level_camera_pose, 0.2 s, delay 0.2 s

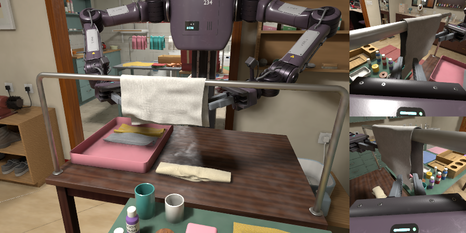R -148 222 721, 66 23 -72, -74 0 -67, 22. L 103 209 659, -92 21 -34, -35 0 94, 22. Base. Camera 510, 0 35 94, 100 0 0
R463556430566523428426500433022 L526552415408521466465500594022 B500500500

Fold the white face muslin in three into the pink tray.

R467556427566522428426499433022 L521552414408521466466500594022
